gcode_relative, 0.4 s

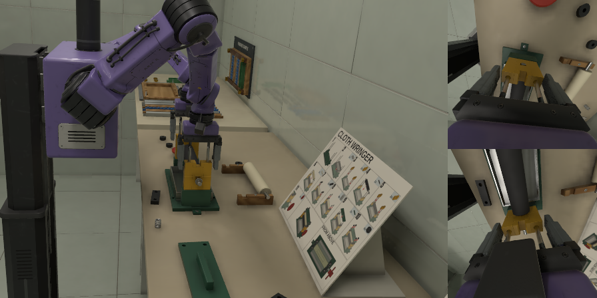R 349 -65 136, 0 0 -100, 100 0 0, 89. L 350 185 138, 0 0 -100, 100 0 0, 89. Base. Camera 146 -1285 605, 21 92 -32, 98 -19 8

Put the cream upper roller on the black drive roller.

T1 G91 G1 X0.4 Y0.8 Z73.0
T2 G91 G1 X11.5 Y10.1 Z78.5 A-0.1 B0.0 C2.9 S89.5
